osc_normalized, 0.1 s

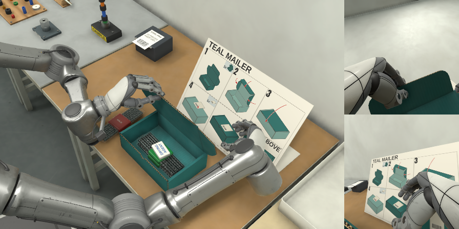R 767 -285 149, -16 76 -63, 91 36 20, 51, tips 13 17 134, 24 84 135, 7 84 136, -11 84 131. L 604 -132 269, 90 -20 -38, -41 -8 -91, 0, tips 18 -44 133, 24 -59 135, 7 -56 135, -11 -54 131. Base. Camera 257 -841 1047, 33 59 -74, 87 -49 0

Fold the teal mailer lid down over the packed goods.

[0.000, 0.000, 0.000, 0.000, 0.000, 0.000, 0.01, 0.000, 0.000, 0.000, 0.000, 0.000, 0.000, 0.000, 0.000, 0.000, 0.000, 0.000, 0.000, -0.008, -0.002, -0.049, 0.013, -0.080, -0.002, 0.99, 0.001, 0.006, 0.002, 0.000, 0.000, 0.000, 0.000, 0.000, 0.000, 0.000, 0.000, 0.000, 0.000, 0.000, 0.000]
